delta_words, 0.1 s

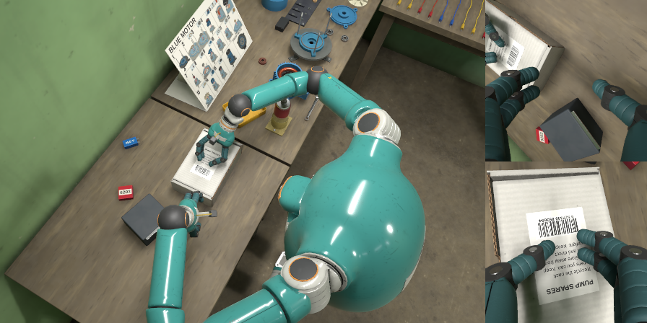R -66 1185 621, -45 80 -40, -82 -19 54, 24, tips 0 -21 145, 12 20 147, -12 20 147. L -83 1103 398, 17 90 41, 6 40 -91, 58, tips 0 38 145, 12 -37 146, -12 -37 147. Base. Camera 2086, 4 89 46, 100 -5 0

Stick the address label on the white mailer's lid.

R down 2 away 1 open 1t500499500i500500500m500501500 L left 1 up 2 away 1 tipaway 0 open 1t500500500i500500500m500500500 B500500500
